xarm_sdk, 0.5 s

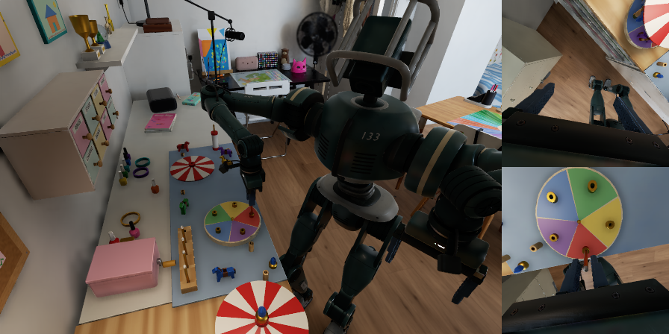R 304 -206 113, 0 0 -100, -50 -87 0, 20. L 344 303 268, 0 0 -100, 0 -100 0, 110. Base. Camera 795 296 744, -57 -58 -58, -71 70 -1
right.set_servo_cartesian([304.3, -206.1, 112.8, -179.9, -0.2, -29.9])
right.set_gripper_position(158)
left.set_servo_cartesian([344.2, 303.1, 267.9, 180.0, 0.0, 0.0])
left.set_gripper_position(850)
base.move(0.0, 0.0, 0.0)

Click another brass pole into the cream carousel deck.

right.set_servo_cartesian([358.1, -222.0, 156.9, -180.1, 0.1, -29.9])
right.set_gripper_position(200)
left.set_servo_cartesian([344.1, 303.2, 267.9, 180.0, 0.0, 0.0])
base.move(0.0, 0.1, 0.0)
